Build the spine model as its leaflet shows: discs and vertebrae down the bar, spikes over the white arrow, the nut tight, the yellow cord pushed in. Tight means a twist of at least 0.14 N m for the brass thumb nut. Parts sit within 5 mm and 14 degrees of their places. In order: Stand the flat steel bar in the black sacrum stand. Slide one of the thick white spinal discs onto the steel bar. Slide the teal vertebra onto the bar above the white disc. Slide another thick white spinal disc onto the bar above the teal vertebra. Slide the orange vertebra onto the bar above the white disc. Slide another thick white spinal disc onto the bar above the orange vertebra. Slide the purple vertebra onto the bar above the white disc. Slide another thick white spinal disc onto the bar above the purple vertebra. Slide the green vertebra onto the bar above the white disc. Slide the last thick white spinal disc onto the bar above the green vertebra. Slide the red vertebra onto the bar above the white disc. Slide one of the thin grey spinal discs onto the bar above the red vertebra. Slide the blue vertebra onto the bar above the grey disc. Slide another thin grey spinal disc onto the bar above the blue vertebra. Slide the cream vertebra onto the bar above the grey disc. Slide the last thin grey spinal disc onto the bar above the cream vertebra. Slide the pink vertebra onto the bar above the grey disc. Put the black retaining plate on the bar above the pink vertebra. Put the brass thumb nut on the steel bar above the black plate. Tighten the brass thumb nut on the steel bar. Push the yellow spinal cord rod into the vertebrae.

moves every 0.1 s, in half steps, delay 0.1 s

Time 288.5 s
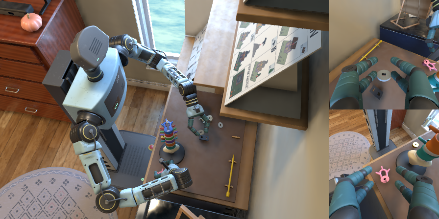C560 R469842363458581542570500571049t519467631i519532631m481532631r481467631e418795321 L512828410522552418403501475026t519521631i519479631m481477632r481523632e461819518

L401396563496536501500m500510497r500491497
L408388551494534502500e510452562
L414378528492530500500m500510497r500490497
L421370508490522501500
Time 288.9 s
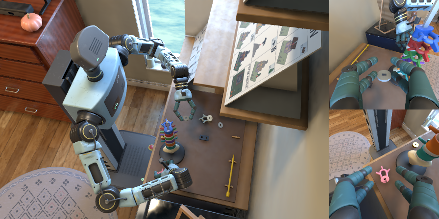C560 R469842363458581541570500571049t519467631i519532631m481532631r481467631e418795320 L495809419506550414400500493026t519521631i519479631m481477631r481523631e461811530

L430364485488516501500m500511497r500489497
L437362471486512502500
L444366461486508502500r500488497
L452378459487506499500
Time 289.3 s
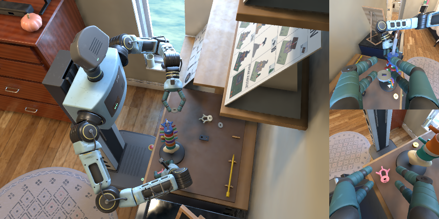C560 R469842363458581541570500572049t519467631i519532631m481532631r481467631e418795320 L484785415500544410400500500026t519521631i519479631m481477631r481523631e471807524

L464404464489504499500m500512497
L473432474492504500500r500487497
L484462486
Lm500513497
